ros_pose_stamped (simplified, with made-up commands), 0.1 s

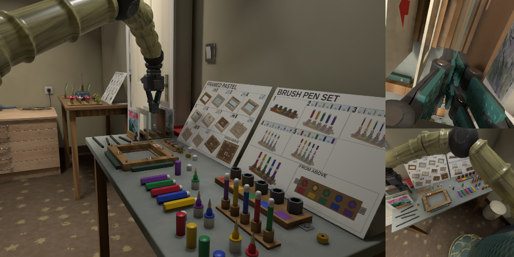R 833 244 937, -1 0 -100, 98 -19 -1, 1. Camera 160 -872 1124, 61 76 -21, 78 -62 2
pose: {position: {x: 0.8327, y: 0.2437, z: 0.9369}, orientation: {x: -0.770, y: -0.638, z: 0.001, w: 0.003}}
gripper: {position: 0.0013}

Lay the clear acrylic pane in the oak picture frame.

pose: {position: {x: 0.8330, y: 0.2436, z: 0.9456}, orientation: {x: -0.770, y: -0.638, z: 0.001, w: 0.003}}
gripper: {position: 0.0000}
